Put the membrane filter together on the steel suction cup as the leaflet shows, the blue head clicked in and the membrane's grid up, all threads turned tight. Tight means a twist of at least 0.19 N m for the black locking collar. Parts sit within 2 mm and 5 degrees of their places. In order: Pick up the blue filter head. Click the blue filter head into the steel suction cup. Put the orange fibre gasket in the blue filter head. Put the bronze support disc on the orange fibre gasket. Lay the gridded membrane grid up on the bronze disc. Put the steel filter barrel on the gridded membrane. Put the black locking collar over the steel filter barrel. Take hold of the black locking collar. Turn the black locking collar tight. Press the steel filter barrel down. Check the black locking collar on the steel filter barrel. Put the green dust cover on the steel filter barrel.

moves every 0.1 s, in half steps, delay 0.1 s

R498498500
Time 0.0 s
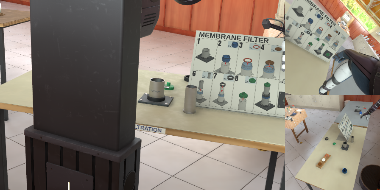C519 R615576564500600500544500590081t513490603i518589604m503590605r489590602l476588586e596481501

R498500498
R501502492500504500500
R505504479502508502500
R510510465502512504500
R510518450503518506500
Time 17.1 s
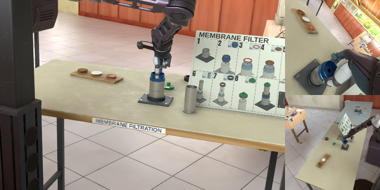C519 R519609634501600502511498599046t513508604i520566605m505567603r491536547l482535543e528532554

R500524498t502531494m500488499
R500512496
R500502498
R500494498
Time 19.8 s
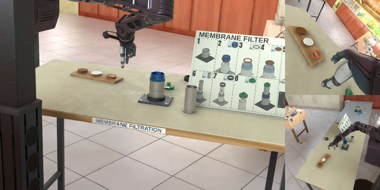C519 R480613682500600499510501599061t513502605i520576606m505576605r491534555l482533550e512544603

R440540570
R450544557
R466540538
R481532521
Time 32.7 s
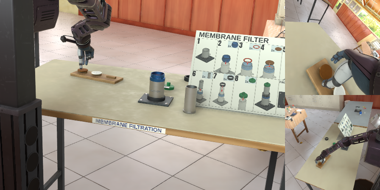C519 R438623709500600500510500599060t512503604i520575605m505576605r491534555l482532550e462555628

hold
R500498498
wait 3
R498510496
R498520494
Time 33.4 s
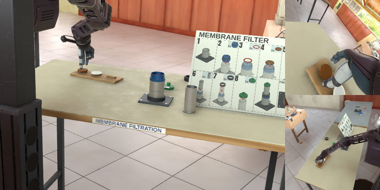C519 R438625709500600500510500599060t512503604i520575605m505576605r491534555l482532550e462555628

R498524496
R498518498
R498510498
hold
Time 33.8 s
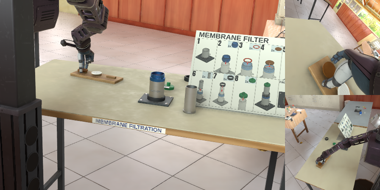C519 R438628709500600500510500599060t512503604i520575605m505576605r491534555l482532550e459557628

hold
hold
Rt500506500i500493500m500489500
hold
Rt500506500i500493500m500495500
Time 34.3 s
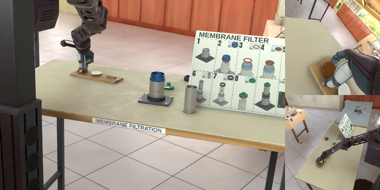C519 R438628709500600500510500599047t513508604i520569605m505567605r491534555l482532550e459557628

Rt500505500i500495500m500497500
Rt500505500
Rt500502500i500499500m500499500
R500494498r500500499l501501499
R500482498r500500498l501501498
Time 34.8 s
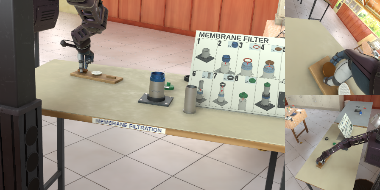C519 R438628709500600500510500599044t513510604i520566605m505566605r491534555l482533550e460557628

R506470494t500503500i500499500m500498500
R517464483e562494492
R530462470i500498500e581496483
R543462459
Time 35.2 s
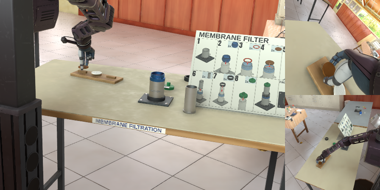C519 R440622706500600500510500599043t513510604i520566605m505566605r491534553l482533548e471556626

R555462448
R564464438
R570468431
R573470427
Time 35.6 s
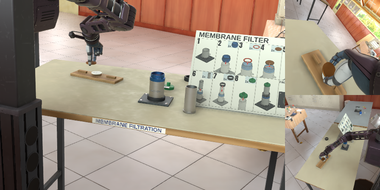C519 R452614695500600501510499599043t513510604i520566605m505566605r491534553l482533548e492554617

R575474427e588476438
R577476427
R577478427
R577480425
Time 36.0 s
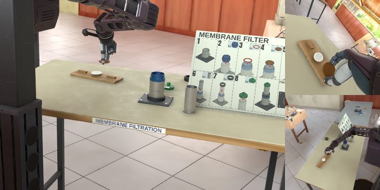C519 R470608679500600501510499599043t513510604i520566605m505566605r491534553l482533548e509549603

R577480425
R575482425e557470416
R575484427e549466417
R577486427
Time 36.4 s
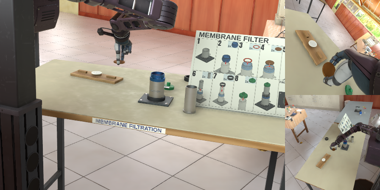C519 R487605663500600501510499599043t513510604i520566605m505566605r491534553l482533548e521543586

R579486425
R575488427
R575488427
R577490427
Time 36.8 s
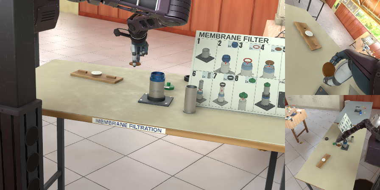C519 R501602650500600501510499599043t513510604i520566605m505566605r491534553l482533548e527537566

R572494431
R562498440
R547502455
R532508470
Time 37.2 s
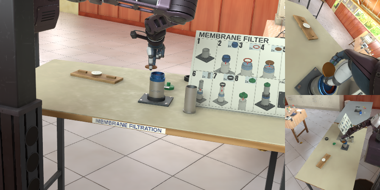C519 R517602635500600500510500599043t513510604i520566605m505566605r491534553l482533548e528532551

R519508483
R507504491
hold
hold
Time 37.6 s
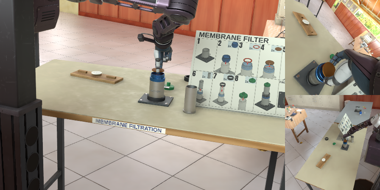C519 R520603633500600500510500599043t513510604i520566605m505566605r491534553l482533548e528532549

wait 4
R496500502
hold
hold
hold
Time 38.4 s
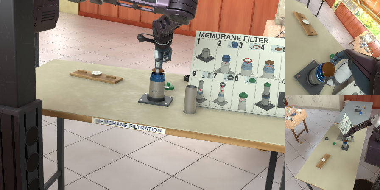C519 R519603633500600500510500599043t513510604i520566605m505566605r491534553l482533548e528532550

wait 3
R500500500501500514500
R502500500502500528500
R504500502504500532500
R506498504504500532500
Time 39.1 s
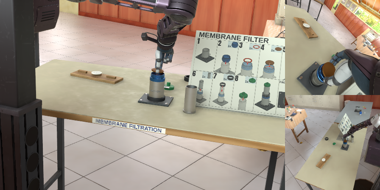C519 R520603633482598502510500599043t512510604i520566605m505566605r491534553l482533548e528531549

R504500502502500532500
R502500502504500532500
R500504502503500520500t501503500i499499500
R500506502
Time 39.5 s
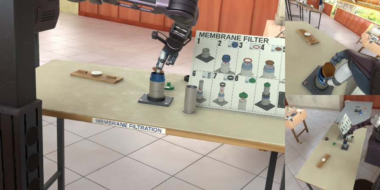C519 R520604634465594504510500599043t513510605i520566605m505566605r491534553l482533548e528533550

R498506500500500502500
R498506500
R500502500
R500500500
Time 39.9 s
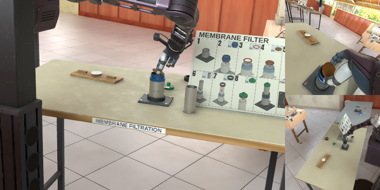C519 R521605634464593504510500600043t513510605i520566605m505566605r491534553l482533548e528534551

hold
hold
Rt500502500
Rt500499500i500501500m500501500
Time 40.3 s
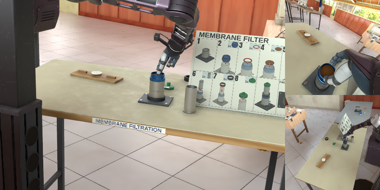C519 R521605634464593504510500599040t514513605i519565605m505565605r491534553l482533548e528534551

Rt500496500i500502500m500502500
Rt500494500i500504500m500504500
Rt500491500i500509500m500510500
Ri500508500r500500501l500500501
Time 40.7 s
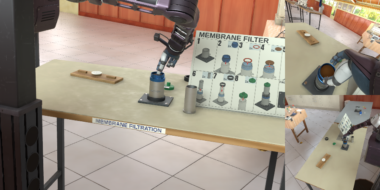C519 R521605634464593504510500599054t513505605i519572605m505572605r491534553l482533548e528534551

Rt499496500r500500502
hold
Rl500500501
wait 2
R489488509500500498500
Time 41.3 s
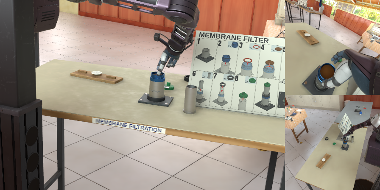C519 R521605634464593504510500599060t513503605i519575605m505576605r491534555l482533550e528534551

R475476522500500496500e503488510
R453480545500500494500e504490534
R432490567499500492500
R419502579499500490500
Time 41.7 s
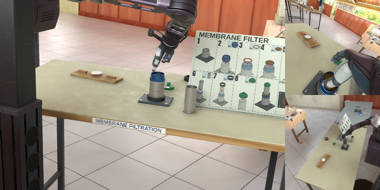C519 R511602644469595503510500600060t513503605i519575605m505576605r491534555l482533550e529532557

R415506582499500488500
R415510582499502486500
R415514582499502486500
R415518582499500486500
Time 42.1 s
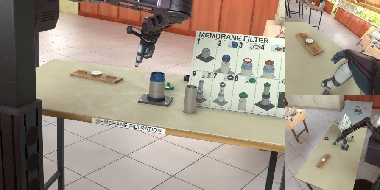C519 R494605661478598502510500599060t513503605i519575605m505576605r491534555l482533550e526537576

R415518582499500486500
R417520580499500484500e450530599
R417522580499502484500e440526600
R419524577499502486500e432526595
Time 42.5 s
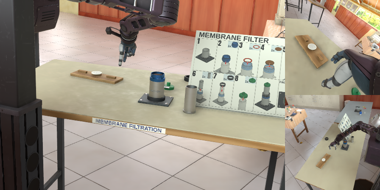C519 R479609676487599501510501599060t513503605i519575605m505576605r491534555l482533550e516544597

R417526578499500486500e424528589
R419530577501500486500e413528584
R423536573501500488500e407526576
R432538565499500490500
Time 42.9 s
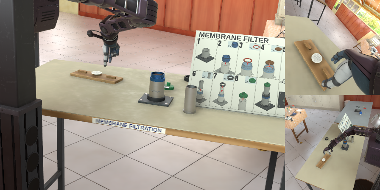C519 R461616694496600500511500599060t513503605i519575605m505576605r491534555l482533550e498549615

R443538554499500492500
R462536535
R479532517502500496500
R494518506
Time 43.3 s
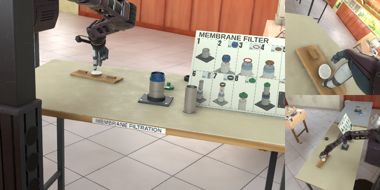C519 R454623701500600500511500599060t513503605i519575605m505576605r491534555l482533550e483554622

hold
R500500500
R500500498500500500500
hold
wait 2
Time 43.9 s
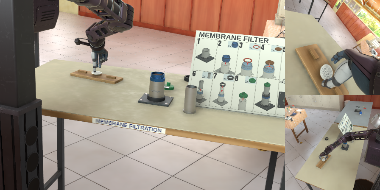C519 R454623701500600500510500599060t513503605i519575605m505576605r491534555l482533550e483554622

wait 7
R500510496
R500520496
R500522496
R498518498
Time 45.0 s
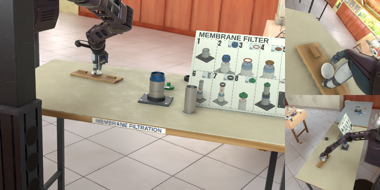C519 R455627700500600500510500599060t513503605i519575605m505576605r491534555l482533550e482556622

hold
hold
hold
Rt500511500i500494500m500489500
hold
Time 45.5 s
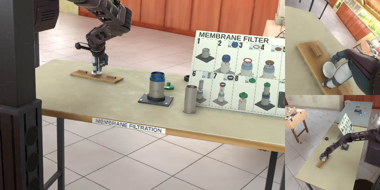C519 R455628700500600500510500599056t513505605i519574605m505573605r491534555l482533550e481557622

Rt500504500i500494500m500495500
Rt500503500i500495500m500498500
Rt500500499i500500501m500499500
Rt500501500r500500499
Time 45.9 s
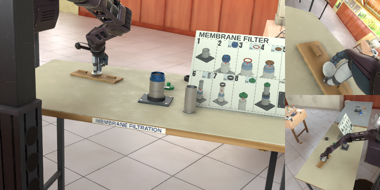C519 R455628700500600500510500599044t513511605i519567605m505567605r491534555l482533550e481557622

R498492498i500501500m500498500l500500499
R500478498i500499499
R509464489t500502500
R522456472
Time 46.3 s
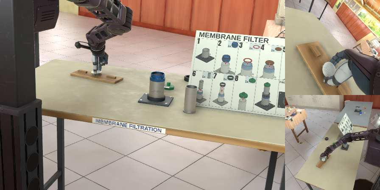C519 R455624700500600500511500599044t513510605i519568605m505566606r492534554l482533549e484555621

R539452455e574468471
R554452442e585464458
R564458432e589468444
R567464425e584472434
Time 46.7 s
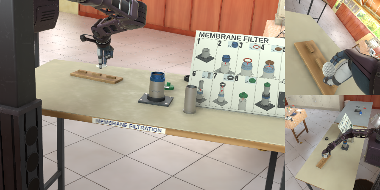C519 R466615689500600501511499599044t513510605i519568605m505566606r492534554l482533549e501549613

R571466423e579472427
R569470423e571472423
R571472421e565470420
R573474421
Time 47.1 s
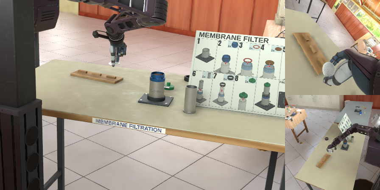C519 R479609675500600501511499599044t513510605i519568605m505566606r492534554l482533549e516543597

R573476421
R571480421
R571482423
R573484423
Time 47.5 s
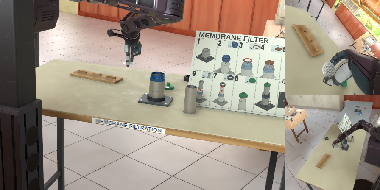C519 R497604657500600500511499599044t513510605i519568605m505566606r492534554l482533549e525538578

R573484423
R571486423
R565492428
R558496436
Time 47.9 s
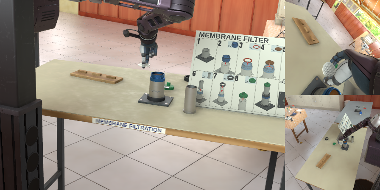C519 R510602643500600500510500599044t513510605i519568605m505566606r492534554l482533549e529532558

R545502451
R532506468
R519508481
hold
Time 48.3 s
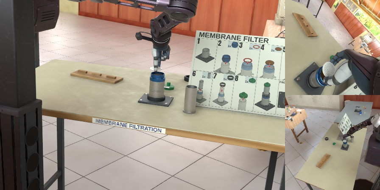C519 R519602633500600500510500599044t513510605i519568605m505566606r492534554l482533549e528530550

R500502498
hold
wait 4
R496500502
hold
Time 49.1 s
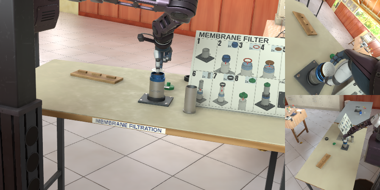C519 R520603633500600500510500599044t513510605i519568605m505566606r492534554l482533549e528530550

hold
hold
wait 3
R496500500499500488500
R494500500496500474500
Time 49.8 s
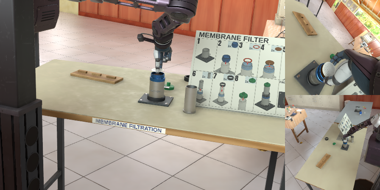C519 R519603633503600500510500599044t513510605i519568605m505566606r492534554l482533549e528531550

R494500502496500468500e501502520
R494500504496500468500
R494500502498500466500
R494502500498500470500
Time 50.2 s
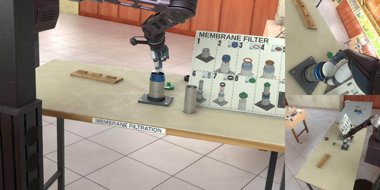C519 R519603633526597497510500599044t513510605i519568605m505566606r492534554l482533549e528532554

R496504500499500480500
R496506502
R496508500
R496506500
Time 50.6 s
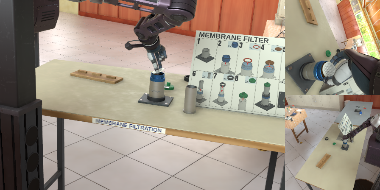C519 R519604633534594497511500599044t513510605i519568605m505566606r492534554l482533549e528533557

R494502500
hold
hold
hold
R498500500t500501500m500499500
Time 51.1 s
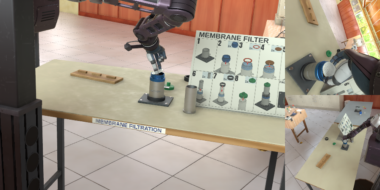C519 R519605634534594497511500599044t513510605i519568605m505566606r492534554l482533549e528534557

Rt500501500m500499500
Rt500498500i500502500m500502500
Rt500495500i500505500m500505500
Rt500491500i500507500m500510500
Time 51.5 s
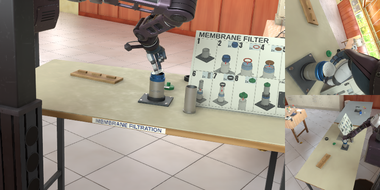C519 R519605634534594497510500599048t513509605i519570605m505569606r492534554l482533549e528534557

Rt500494500m500508500r500500501l500500501
Rm500504499
hold
hold
R506482494500504502500
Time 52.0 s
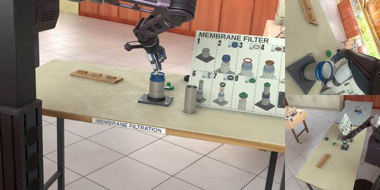C519 R519605634534594497510500599060t513503605i520575605m505576605r492534555l482533550e528534557

R517468485502510506500
R538468467505520512500
R555480452507528518500l501499500
R565490446507532522500
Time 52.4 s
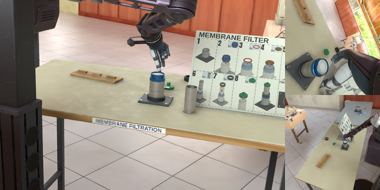C519 R526599627526596496523498597060t513503605i520575605m505576605r492534555l482533550e528530547

R563500446507532522500
R561506448507532520500
R561510450507532520500
R561514450507530520500
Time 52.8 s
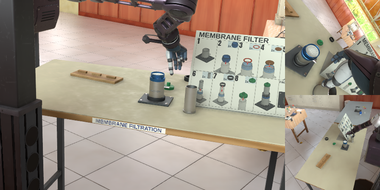C519 R537600618512599497543498590060t513503605i520575605m505576605r492534555l482532550e526526537

R557520452507528518500
R544524463505520512500
R527522478502512506500
R509514491
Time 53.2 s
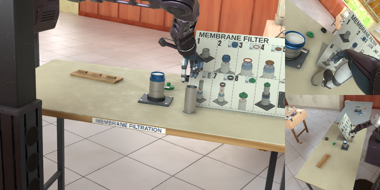C519 R548604609500600500558500582060t513503605i519575605m505576605r492534555l482532550e525526533

hold
R498500500
hold
hold
R498512498
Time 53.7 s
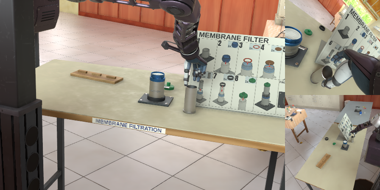C519 R549606608500600500559500581060t513503605i519575605m505576605r492534555l482532550e525526533

R500524496
R500530496
R500530498
R498526500
